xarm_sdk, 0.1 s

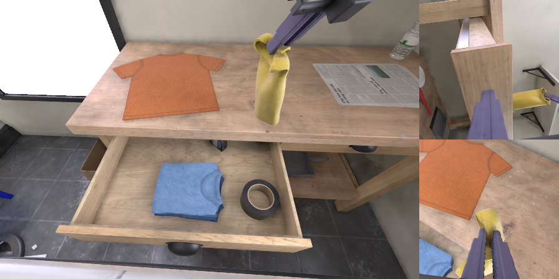R 530 -116 421, 53 23 -82, 39 -92 0, 11. L 135 334 43, 92 -38 8, -8 3 100, 0. Base. Head 3 52. Camera 145 4 588, 62 3 -79, 5 -100 0
right.set_servo_cartesian([530.3, -116.5, 420.7, -180.0, -35.1, 23.1])
right.set_gripper_position(70)
left.set_servo_cartesian([134.7, 333.6, 43.0, 85.1, -0.1, 67.7])
left.set_gripper_position(0)
base.move(0.0, 0.0, 0.0)
head.move(3.0, 51.9)

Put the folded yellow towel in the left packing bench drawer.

right.set_servo_cartesian([510.3, -94.1, 420.7, -180.0, -35.1, 28.1])
right.set_gripper_position(38)
left.set_servo_cartesian([134.6, 333.6, 42.9, 85.1, -0.1, 67.7])
base.move(-0.2, 0.0, 0.0)
